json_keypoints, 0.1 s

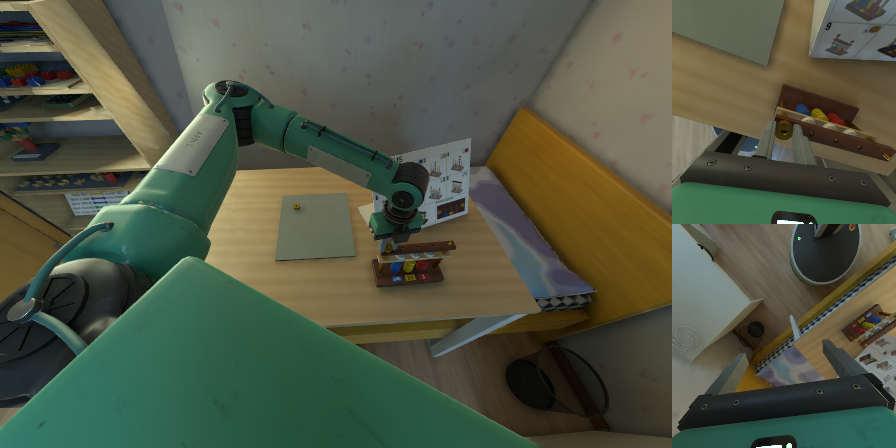R 375 -418 463, 0 0 -100, 0 100 0, 110. L 476 60 166, 0 0 -100, 63 -77 0, 24. Base. Head 27 51. Camera 122 33 663, 56 29 -78, 45 -89 0
{"right": {"points": [375.4, -418.5, 583.1, 375.1, -483.3, 463.0, 375.1, -353.3, 463.2]}, "left": {"points": [475.6, 59.6, 285.9, 489.7, 43.0, 165.9, 461.7, 77.1, 166.0]}, "base": [0.0, 0.0, 0.000], "head": [0.470, 0.889]}

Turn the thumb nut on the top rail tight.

{"right": {"points": [375.4, -418.7, 583.1, 375.3, -483.6, 463.0, 375.2, -353.6, 463.1]}, "left": {"points": [475.0, 59.2, 285.3, 477.5, 49.9, 165.3, 472.9, 69.3, 165.3]}, "base": [-0.1, 0.1, 0.000], "head": [0.467, 0.888]}
